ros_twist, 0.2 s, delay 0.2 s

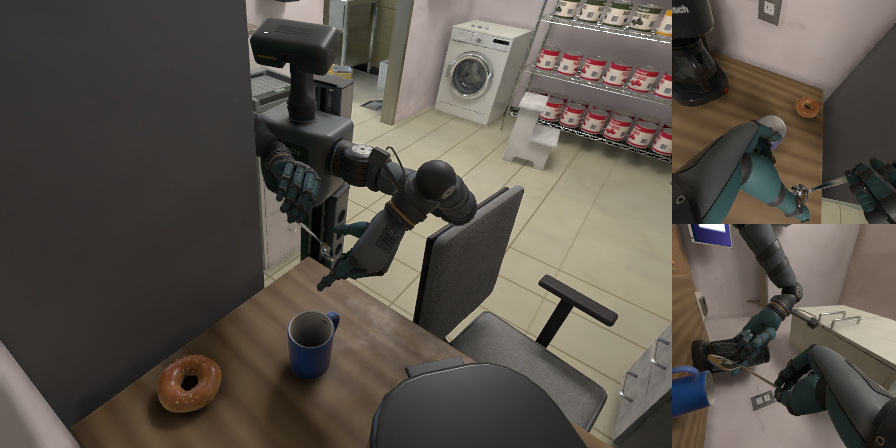R 397 215 222, 87 36 -32, -7 75 65, 0, tips 15 41 124, 21 53 125, 4 55 125, -12 49 122, -28 51 109. L 414 304 178, -5 -74 -67, -90 -26 36, 71, tips 15 12 123, 16 -104 124, 6 -44 74, -10 -40 66, -22 -39 59. Camera 868 534 640, -71 -36 -61, -49 87 7

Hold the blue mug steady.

right_twist: {linear: {x: 0.000, y: 0.000, z: 0.000}, angular: {x: 0.00, y: 0.00, z: 0.00}}
right_gripper: {position: 0.000}
right_thumb: {thumb_x: 0.000, thumb_y: 0.000, thumb_z: 0.000}
right_index: {index_x: 0.000, index_y: 0.000, index_z: 0.000}
right_middle: {middle_x: 0.000, middle_y: 0.000, middle_z: 0.000}
right_ring: {ring_x: 0.000, ring_y: 0.000, ring_z: 0.000}
right_little: {little_x: 0.000, little_y: 0.000, little_z: 0.000}
left_twist: {linear: {x: 0.042, y: 0.068, z: -0.054}, angular: {x: 0.10, y: -0.34, z: 0.57}}
left_gripper: {position: 0.071}
left_thumb: {thumb_x: 0.000, thumb_y: 0.000, thumb_z: 0.000}
left_index: {index_x: 0.000, index_y: 0.000, index_z: 0.000}
left_middle: {middle_x: 0.000, middle_y: 0.000, middle_z: 0.000}
left_ring: {ring_x: 0.000, ring_y: 0.000, ring_z: 0.000}
left_little: {little_x: 0.000, little_y: 0.000, little_z: 0.000}
